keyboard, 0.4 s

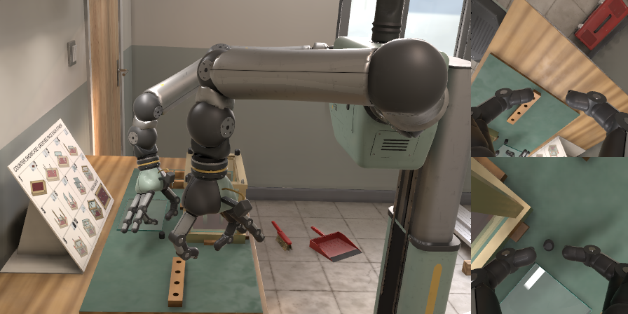R -164 597 1209, 26 93 -26, -67 -2 -74, 27, tips 0 -24 129, 23 102 129, 0 21 131, -23 103 129. L -29 437 775, 0 100 1, -78 0 -62, 34, tips 0 27 129, 23 -102 129, 0 -25 131, -23 -100 131. Base. Camera 656, 2 32 95, 100 -5 0

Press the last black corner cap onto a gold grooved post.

R> f31 w1 x1 L> x1
